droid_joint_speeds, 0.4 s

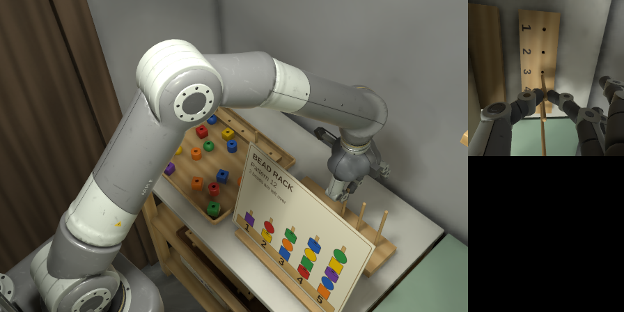R joints 11 35 -10 93 -6 56 -34, 637 -192 161, 8 0 -100, 99 -12 8, 3, tips 0 -16 175, 30 95 176, 0 10 178, -30 94 177. Torso joints 722. Base. Camera -20 -485 1116, 45 45 -77, 67 -74 -5

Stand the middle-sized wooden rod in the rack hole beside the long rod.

[0.01, 0.02, 0.00, 0.00, 0.01, -0.03, -0.01, 1.00, 0.000, 0.000, 0.000, 0.000, 0.000, 0.000, 0.000, 0.000, 0.000, 0.000, 0.000, 0.000, 0.000, 0.000, 0.000, 0.000]
